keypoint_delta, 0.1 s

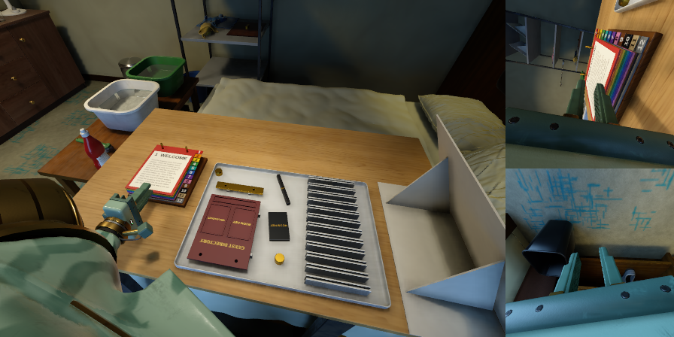R 313 905 -397, 38 91 -18, 4 18 98, 30. L -293 502 402, 19 13 97, -3 99 -13, 15. Base. Head 39 46. Camera 1361, 0 72 70, 100 0 0

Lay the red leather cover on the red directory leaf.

R500500500 L497481482500499500500499500 E499500
